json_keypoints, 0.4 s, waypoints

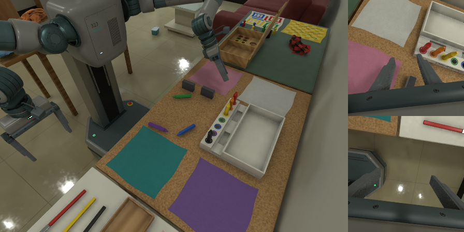R 330 -504 140, 0 0 -100, 0 -100 0, 128. L 675 197 131, 56 8 -83, 42 -88 20, 56. Base. Camera 891 -577 711, -36 55 -76, 83 55 0
{"right": {"points": [330.1, -504.2, 260.1, 329.8, -429.9, 140.2, 329.9, -577.9, 139.9]}, "left": {"points": [608.4, 186.6, 229.9, 691.4, 163.2, 138.2, 659.2, 230.2, 123.4]}, "base": [0.0, 0.0, 0.000]}

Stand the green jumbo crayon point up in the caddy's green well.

{"right": {"points": [330.1, -504.1, 260.0, 329.9, -429.9, 140.2, 329.9, -577.9, 139.9]}, "left": {"points": [611.3, 204.0, 246.7, 686.9, 192.4, 145.0, 624.8, 247.5, 127.9]}, "base": [0.0, -0.1, -0.001]}
